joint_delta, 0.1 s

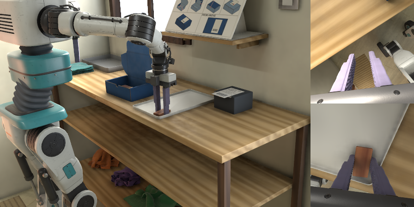R joints 83 70 -108 110 79 -67 35, 388 -355 816, 0 1 -100, 11 -99 -1, 35. L joints 72 61 -68 128 89 -101 35, 347 246 966, -3 0 -100, -50 -87 1, 32. Torso joints 391. Base. Camera -541 -1432 1350, 60 73 -33, 75 -65 -6

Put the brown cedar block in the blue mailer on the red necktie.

R524527517540512461505496 L500501500501500500500500 B500500500
